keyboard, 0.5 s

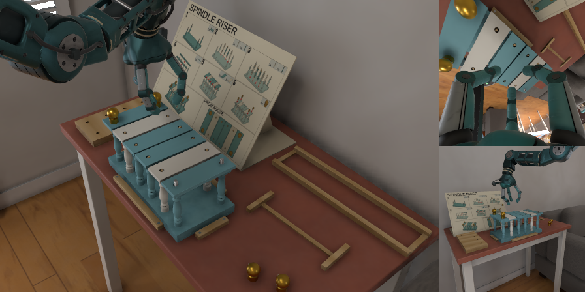R -116 545 839, 21 96 -20, 68 -29 -67, 46, tips 0 -31 153, 27 16 153, -27 16 152. Base. Camera 763, 1 62 78, 100 -1 0

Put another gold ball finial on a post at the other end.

> d91 f6 s36 q41
